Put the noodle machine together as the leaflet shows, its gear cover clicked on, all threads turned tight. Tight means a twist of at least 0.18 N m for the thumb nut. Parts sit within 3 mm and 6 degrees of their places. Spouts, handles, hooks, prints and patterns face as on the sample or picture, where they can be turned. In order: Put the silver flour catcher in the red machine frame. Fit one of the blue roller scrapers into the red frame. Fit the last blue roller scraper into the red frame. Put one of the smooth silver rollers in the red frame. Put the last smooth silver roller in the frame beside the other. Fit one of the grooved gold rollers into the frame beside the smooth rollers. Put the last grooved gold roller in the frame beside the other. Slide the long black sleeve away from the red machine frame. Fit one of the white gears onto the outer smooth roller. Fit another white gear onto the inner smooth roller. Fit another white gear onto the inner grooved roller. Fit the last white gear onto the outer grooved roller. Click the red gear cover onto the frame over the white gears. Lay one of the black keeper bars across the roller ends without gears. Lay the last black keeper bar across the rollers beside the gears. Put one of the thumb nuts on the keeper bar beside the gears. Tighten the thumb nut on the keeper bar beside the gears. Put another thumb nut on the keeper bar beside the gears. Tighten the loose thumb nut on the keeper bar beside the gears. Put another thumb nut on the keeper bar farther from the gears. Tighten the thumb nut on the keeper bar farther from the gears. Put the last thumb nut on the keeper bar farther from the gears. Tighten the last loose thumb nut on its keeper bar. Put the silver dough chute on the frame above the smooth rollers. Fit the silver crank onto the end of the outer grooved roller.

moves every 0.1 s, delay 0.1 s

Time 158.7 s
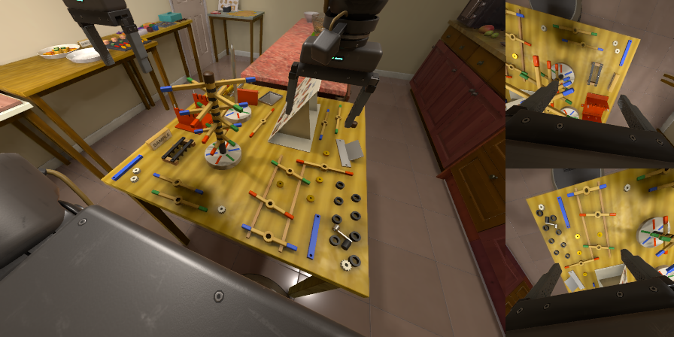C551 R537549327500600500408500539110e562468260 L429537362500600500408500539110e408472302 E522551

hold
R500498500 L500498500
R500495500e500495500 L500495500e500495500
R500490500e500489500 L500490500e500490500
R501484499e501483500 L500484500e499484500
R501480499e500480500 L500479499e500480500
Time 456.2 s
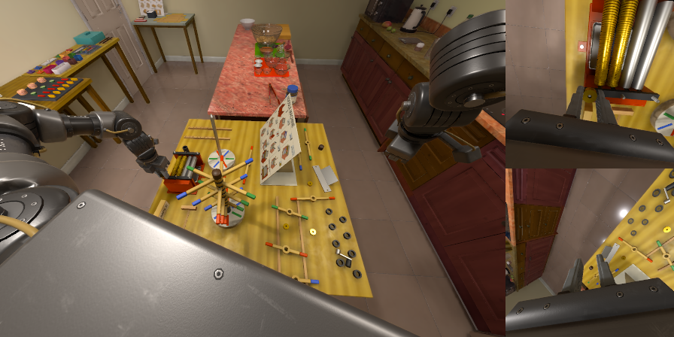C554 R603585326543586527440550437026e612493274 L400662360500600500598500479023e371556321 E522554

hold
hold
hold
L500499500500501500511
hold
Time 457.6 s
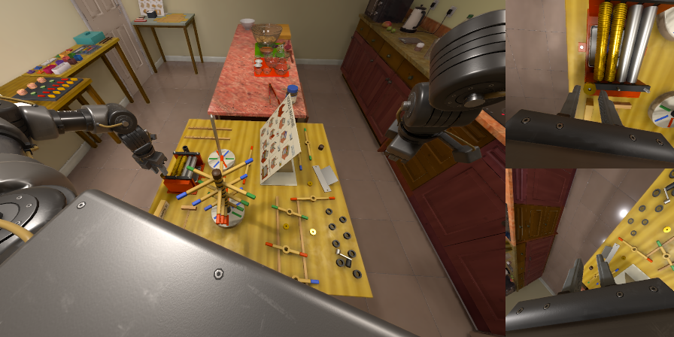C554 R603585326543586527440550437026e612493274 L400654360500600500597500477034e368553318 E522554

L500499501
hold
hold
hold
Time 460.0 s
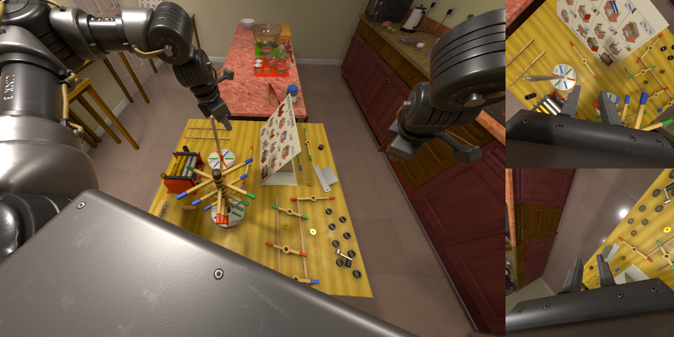C554 R603585326543586527440550437026e612493274 L485594372525594521549507413034e409522346 E522554

R500499500 L539472506506510499500
L533477505506509499500
L526482504504507499500
L519486503503505499500
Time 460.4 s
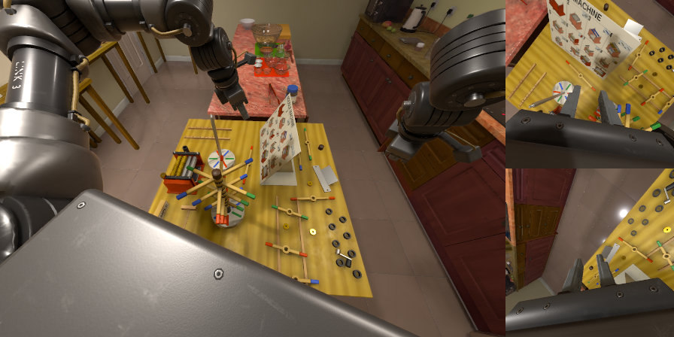C554 R603585327542586527440550437026e612493274 L499585374529593524538513408034e419517348 E522554

L511492501
hold
L500499500
hold
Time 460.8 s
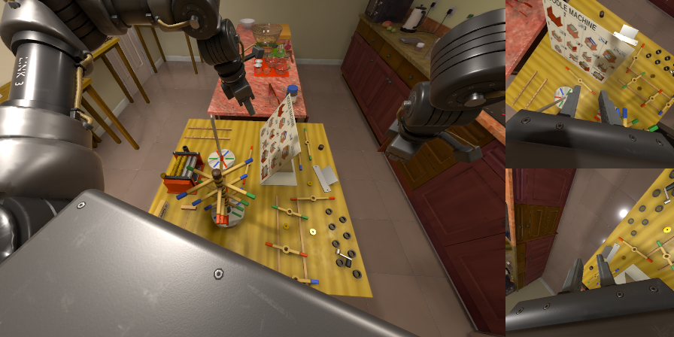C554 R603585327543586527440550437026e612493274 L502583374530592525536514408034e421515348 E522554

hold
B500500495
B500500482
B500500468
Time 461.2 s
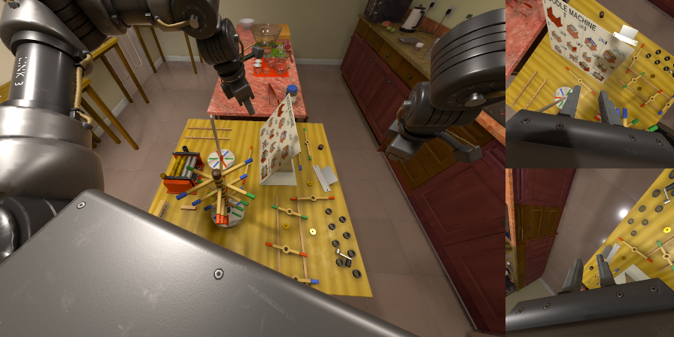C554 R603585326543586527440550437026e612493274 L502582374530592525536513408034e422515347 E522554

L503500499 B500500464
R503501498 B500500475
hold
R497499500 L497500500
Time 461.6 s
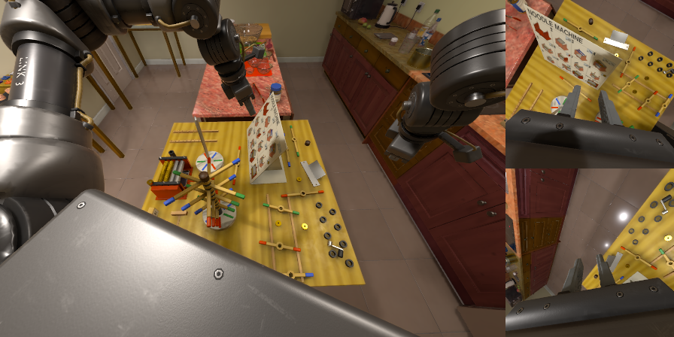C554 R603585326542586528439549438026e610493274 L502582374529592525536514408034e420515348 E522554

hold
hold
hold
hold
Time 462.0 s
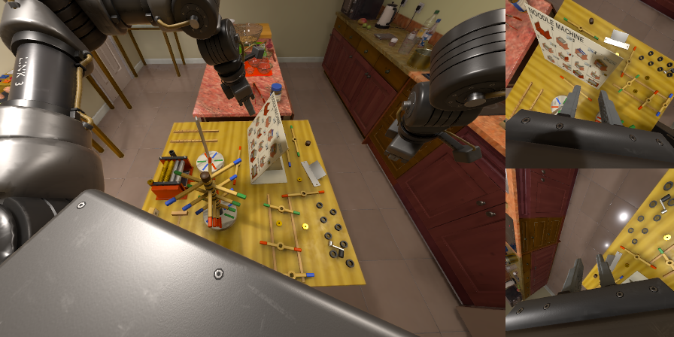C554 R603585326543586527440550437026e613493274 L502583374530592525536513408034e422515347 E522554

R504501499
hold
hold
L497500501
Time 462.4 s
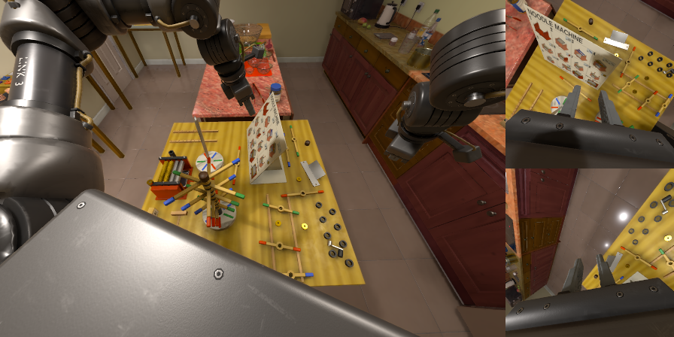C554 R603585327542586527440549437026e611493274 L502582374530592525536514408034e421515348 E522554

hold
L503505495500500501504
L508514487499501502500
L512526478498502503500
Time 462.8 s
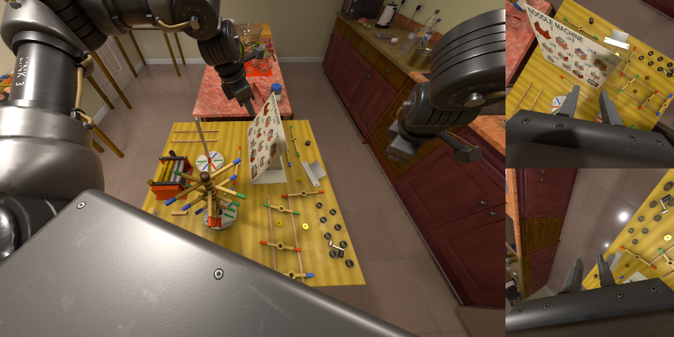C554 R603585326543586527440550437026e612493274 L503585372529592525535514407038e423516348 E522554

L515535471497503504500
L517541466497504505500
L518545463497504506500
L518546463497504506500
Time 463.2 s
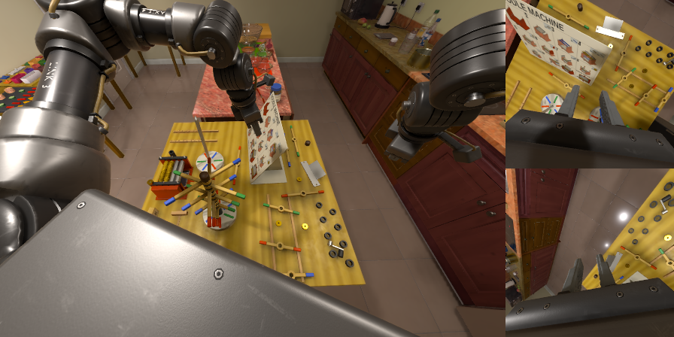C554 R603585326543586527440550437026e612493274 L508597362525595521531512406038e430520351 E522554

L519546462497504506500e542519508
L519546462496504506500
L519545462496504505500
L518545462496504505500
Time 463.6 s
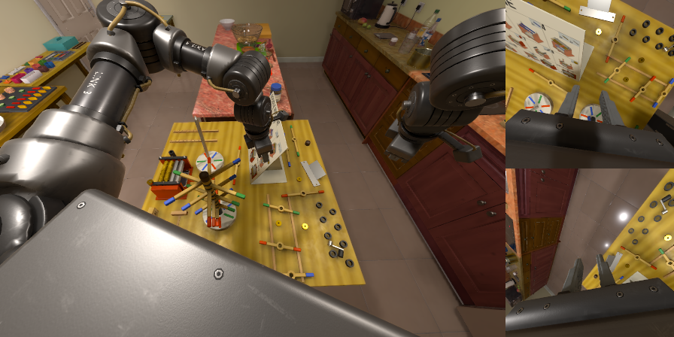C554 R603585326542586527440550437026e612493274 L516617346517597514524510404038e450530355 E522554

L518546462497505505500
L518546462497505505500
L519546462496504505500
L519546463496504505500
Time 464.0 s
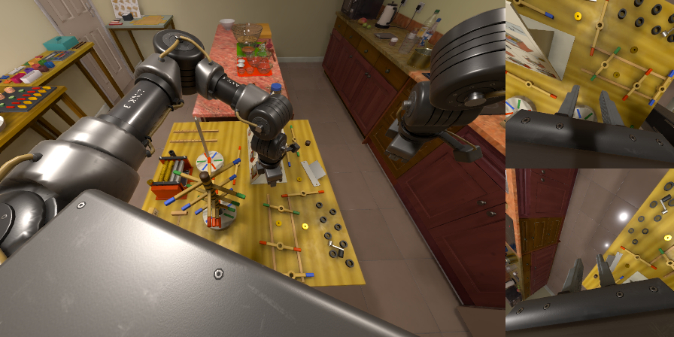C554 R603585326543586527440550437026e612493274 L523635331511599509518507402038e468543353 E522554

L518546464496504505500e542535487
L517546465496504505500e539534485
L515545469496504505500
L512543474497504504500
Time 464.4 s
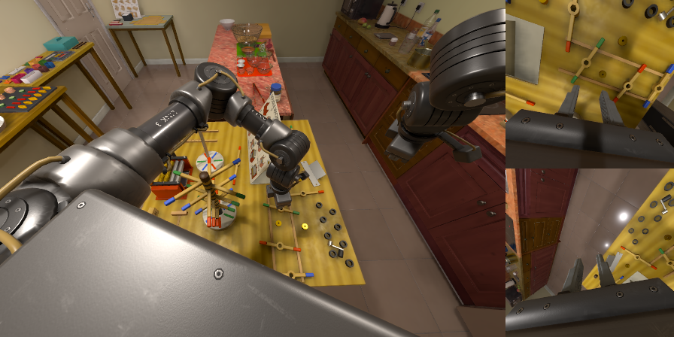C554 R603585327543586527440550437026e612493274 L529654318504600503512503401038e483558348 E522554

L509538480497503503500
L506532486498502502500
L503526492498502502500
L501518496
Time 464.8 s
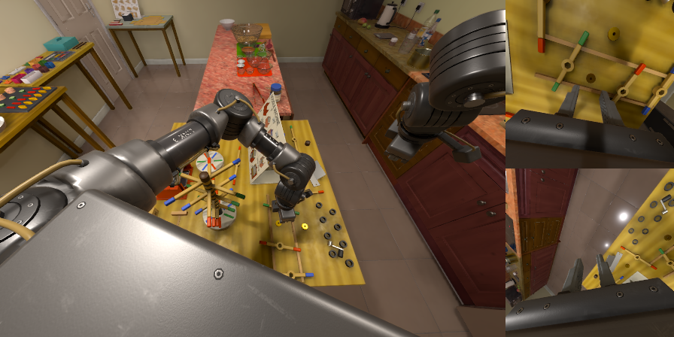C554 R603585326542586527440550437026e612493274 L532666312501600500509500400038e488566344 E522554

hold
L500502500
hold
hold
L499512500
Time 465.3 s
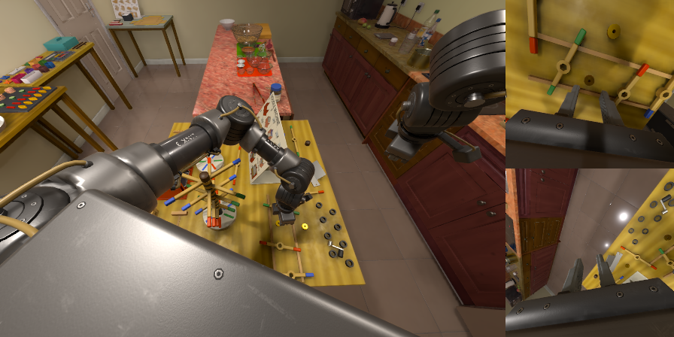C554 R603585326542586527440550437026e612493274 L532669311500600500508500400038e489570342 E522554

L499525500500499500500
L499535500
L500535501
L500530501501499499500
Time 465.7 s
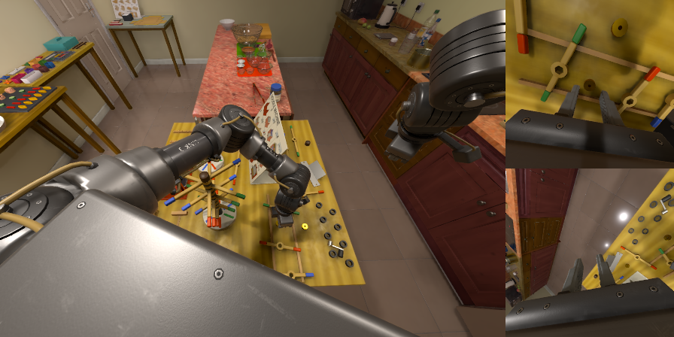C554 R603585326542586527440550437026e612493274 L532680311500600499509499400038e489578340 E522554

L500523500
L500513500
L500505499500500500500
hold
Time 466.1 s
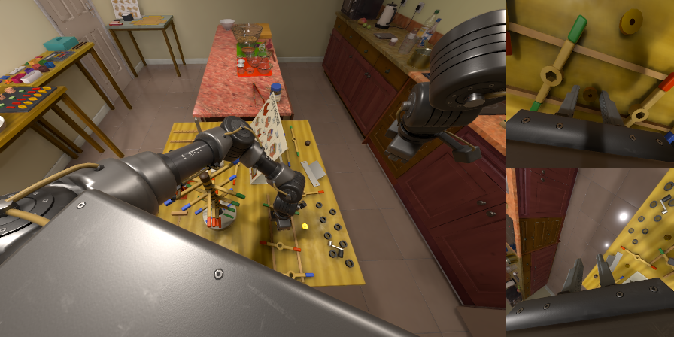C554 R603585326542586527440550437026e612493274 L532687312500600500510500400038e489582338 E522554

hold
L500500500
L500500500500500500462
hold
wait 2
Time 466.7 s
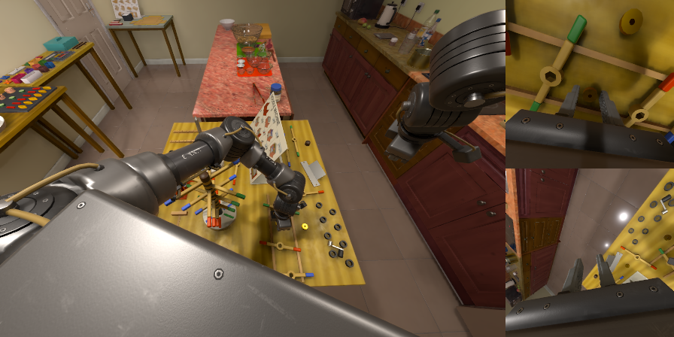C554 R603585326542586527440550437026e612493274 L532687311500600500510500400024e489583338 E522554

hold
hold
L500493500
L499480500500498500500
L498464501500490500500
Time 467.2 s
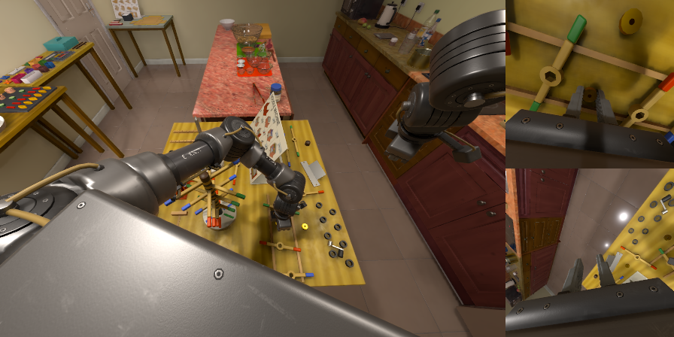C554 R603585326542586527440550437026e612493274 L532685311500600500510500400024e489581339 E522554

L496451502500479500500
L493443503500469500500e491466516
L491440503500465501500e494457515
L489439504500464501500e495447514
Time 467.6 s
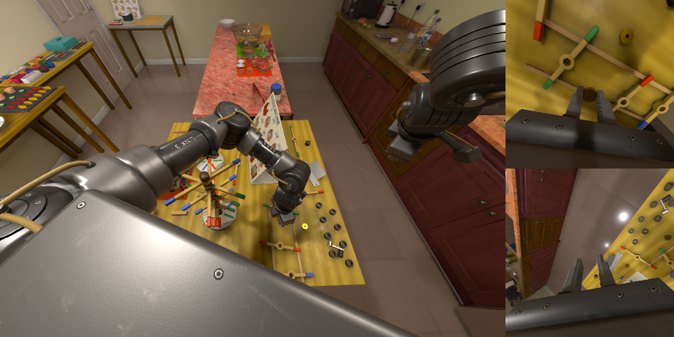C554 R603585326542586527440550437026e612493274 L530666312501600500538500408024e486568345 E522554

L488438504499463501500e496437511
Re500500500 L488438504499463501500e492437509
L487438504499463501500e491435504
L486438503500464501500e487440502
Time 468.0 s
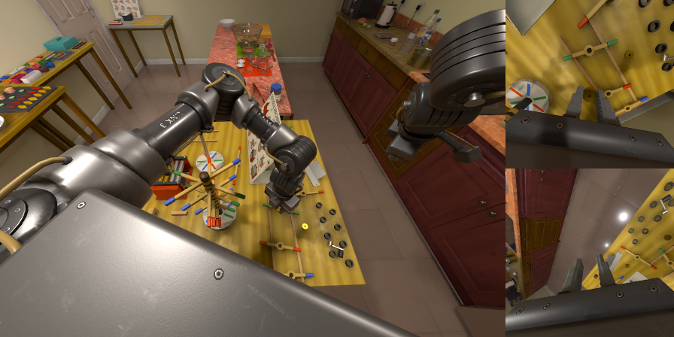C554 R603585326542586527440549437026e612493274 L527646314501600500573500432024e484550348 E522554

L486438504500463500500e481444501
L484440505499464501500e476444498
L482440507499463500500e470439495
L477443507499464501500e465445494
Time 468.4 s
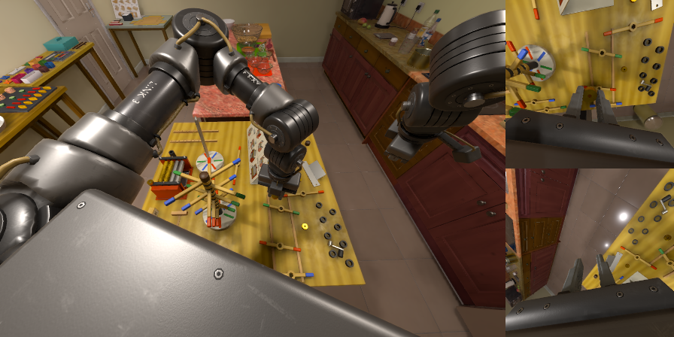C554 R603585326542586527440549437026e612493274 L521619316500600500598500479024e474522348 E522554

L471446509500463501500e456453496
L464453512499464501500e449464496
L457459515499463500500
L450467517499463500500
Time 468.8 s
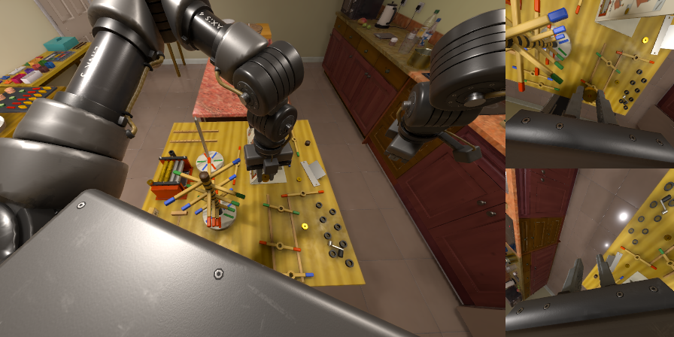C554 R603585327542586527440550437026e612493274 L509599320500600500596500528024e455507347 E522554

L445475518500464501500e433485494
L443484519500464501500e433484487
L442491520500464501500e432490485
L442496520499464501500e432500484
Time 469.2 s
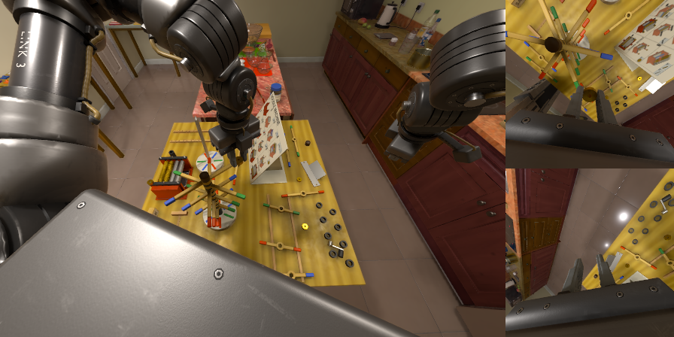C554 R603585326542586527440550437026e612493274 L488590327500600500572500570024e428501342 E522554

L441498520499464501500e435502480
L441501520500464500500e437506477
L441504520501463500500e439514478
L442509519500464501500e443524481
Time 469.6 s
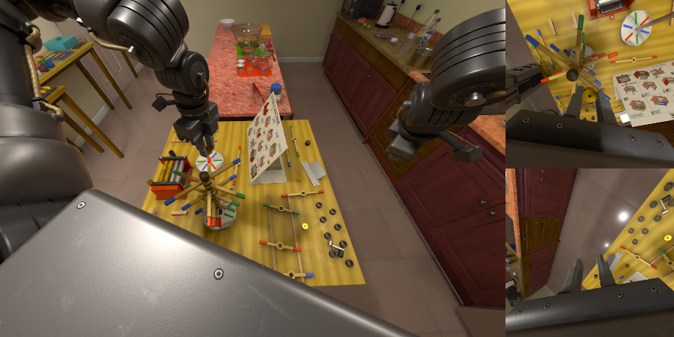C554 R603585326542586527440549437026e612493274 L465590335501600499531500595024e403504335 E522554

L443513520500464501500e448528480
L445521519500464501500e455526479
L449528519501464501500e461528481
L454537516500464501500e467532485
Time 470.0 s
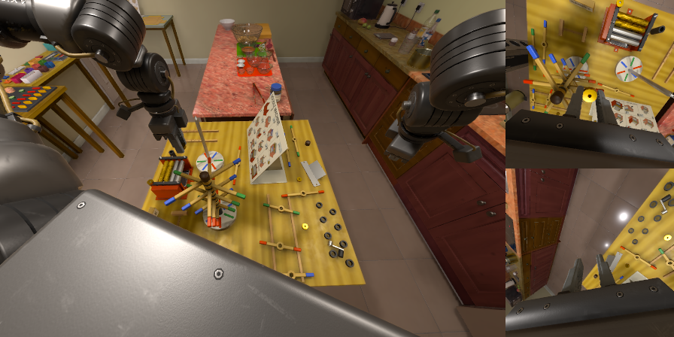C554 R603585326542586527440550437026e612493274 L446595341501600499489501599024e388512329 E522554

L460544514500464501500e473539490
L466551512500464501500
L473555510501464501500
L478558509501464501500
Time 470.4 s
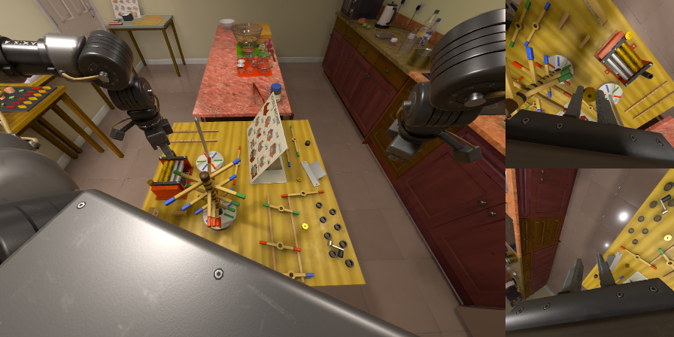C554 R603585326542586527440550437026e612493274 L429613347501600499439501579024e376530324 E522554

L482559507501464501500e494536501
L484558506500465501500e496538502
L486557505500466500500e497538501
L488552505501469500500e498530501
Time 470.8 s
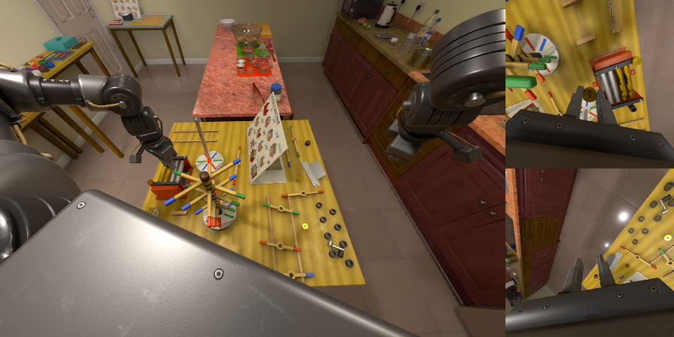C554 R603585326542586527440550437026e612493274 L423633349500600499412500547024e374540324 E522554

Re500501500 L491546504501473500500e501524502
L494537503501479500500e503521502
L498529501501487500500
L500520500501493500500
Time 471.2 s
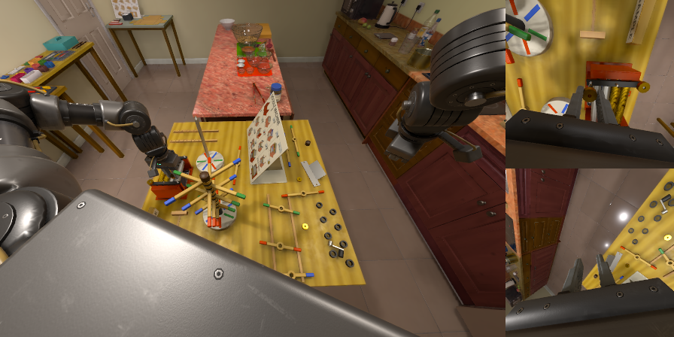C554 R603585326543586527440550437026e612493274 L419651351500600499401500512024e375550325 E522554

L501510500
hold
hold
hold
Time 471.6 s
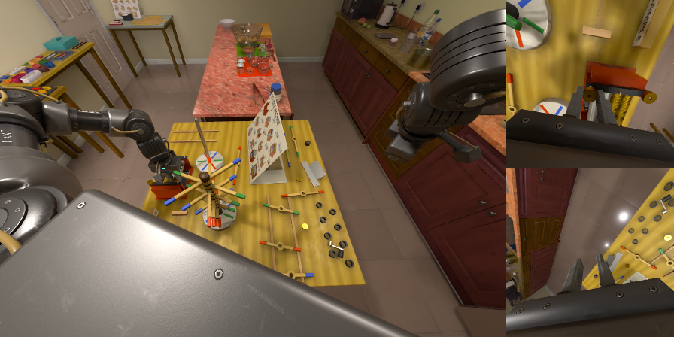C554 R603585326543586527440550437026e612493274 L419657351500600500400500506024e375553326 E522554

L499501500
L499503499
L499505499500501501500
L500506499
L500506500
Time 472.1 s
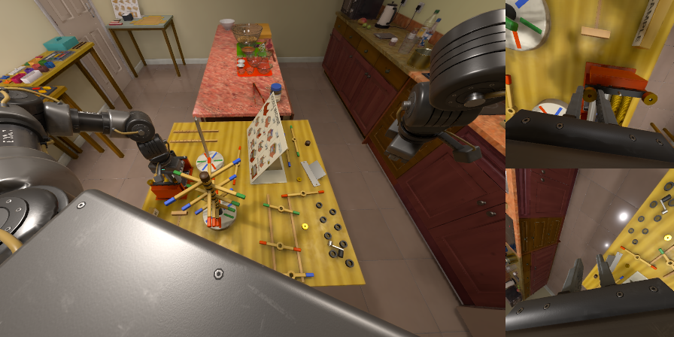C554 R603585326543586527440550437026e612493274 L418658351500600500400500507024e375553326 E522554

L500506500
L500506500
L500505499
hold
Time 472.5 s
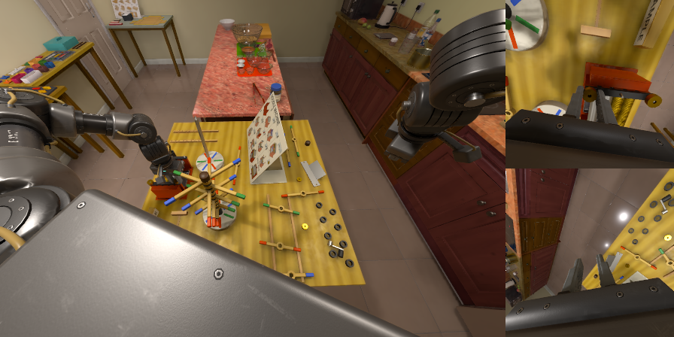C554 R603585326542586527440550437026e612493274 L418661351499600500400499507023e376554327 E522554

hold
hold
L500501500500521500504
L500501500500544500500
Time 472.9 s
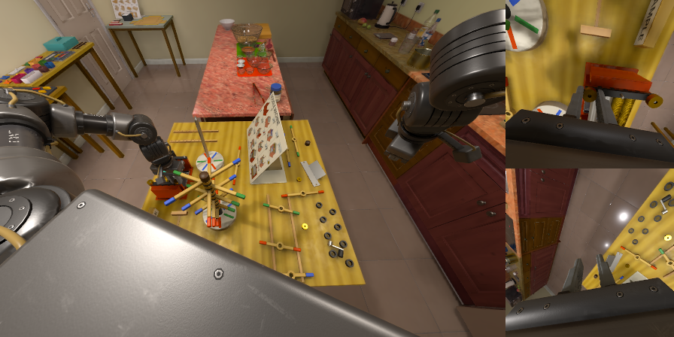C554 R603585326542586527440550437026e612493274 L418661351499600500401499515023e376554327 E522554

L500501500500559500500
L500501500500561500500
L499501500500561500500
L499501500500560500500
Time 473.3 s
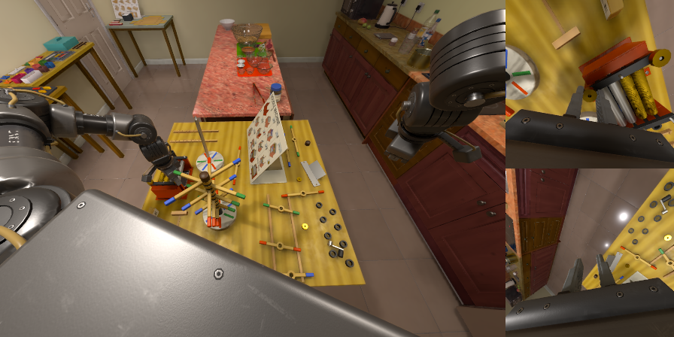C554 R603585326542586527440550437026e612493274 L418661351500600500440499580023e376554327 E522554

L499501500500561500500
L499501500500561500500
L500501500500562500500
L500501500500562500500e501496502
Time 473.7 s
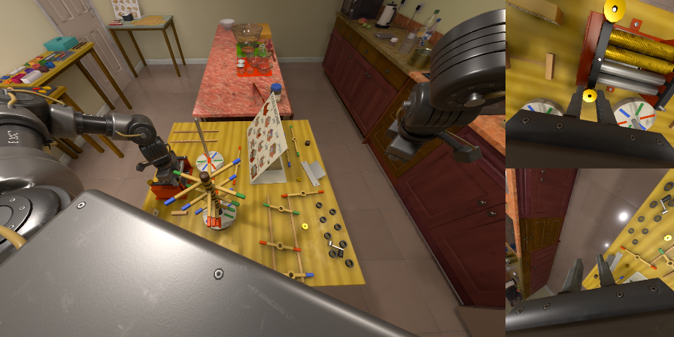C554 R603585326542586527440550437026e612493274 L418661351500600500516500599023e376554327 E522554

L500501500500561500500
L500501500500561500500e499501499
L500501500500561500500
L500501500501561500500
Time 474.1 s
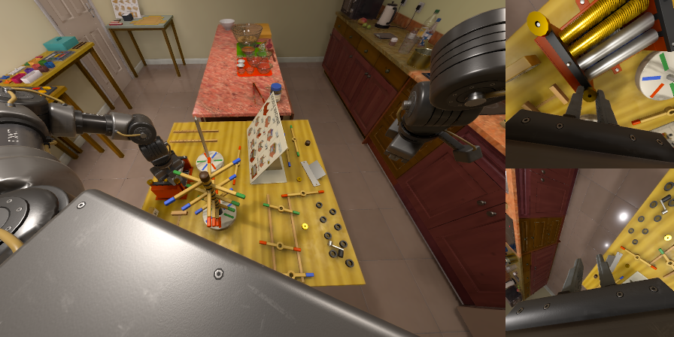C554 R603585326542586527440550437026e612493274 L418661351500600500582500557023e376554327 E522554

L500501500501561500500
L500501500500560500500
L500501500500561500500
L500501500500561500500
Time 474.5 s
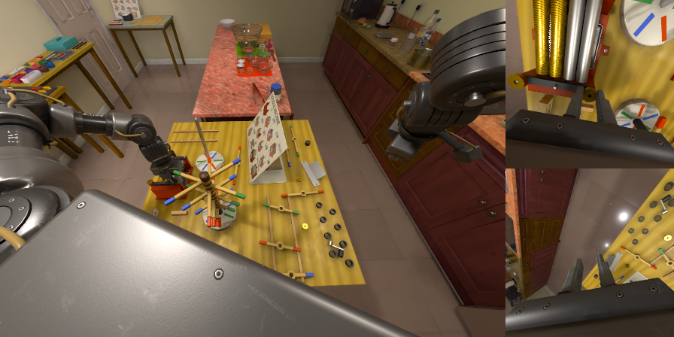C554 R603585326542586527440550437026e612493274 L418661351500600500598500480023e376554327 E522554

L500501500500561500500
L500501500500561500500
L500501500500561500500
L500501499500561500500
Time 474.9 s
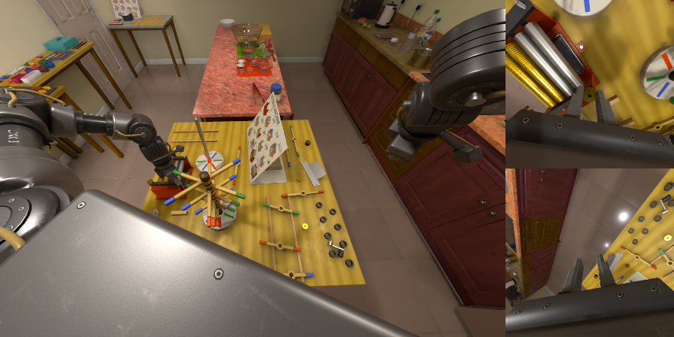C554 R603585326542586527440550437026e612493274 L419661351500600500553500415023e376554327 E522554

L500501499500561500500
L500501499500561500500
L500501499500561500500
L500501499500558500500
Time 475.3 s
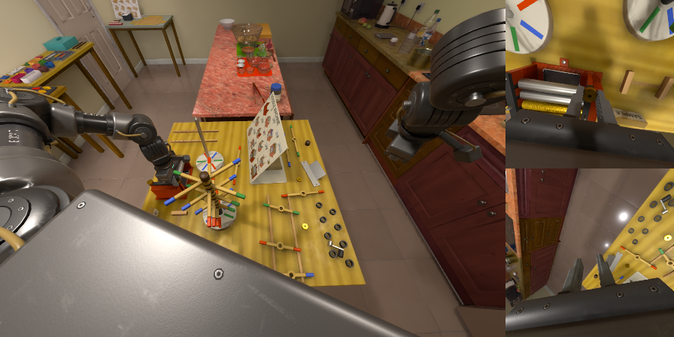C554 R603585326542586527440550437026e612493274 L419661351500600500486500401023e376554327 E522554

L500501500500539500500
hold
L500501500500504500500
hold
